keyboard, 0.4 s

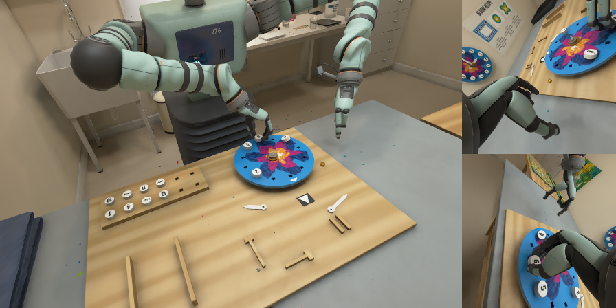R 40 420 609, 0 100 0, 96 0 -29, 17, tips 13 24 104, 17 52 105, 3 54 105. L 262 401 589, 0 100 0, 28 0 96, 48, tips 13 2 103, 12 -80 105, 5 -37 62. Base. Camera 480, -7 62 78, 99 10 0

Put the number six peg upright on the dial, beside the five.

R> f6 x15 L> x1
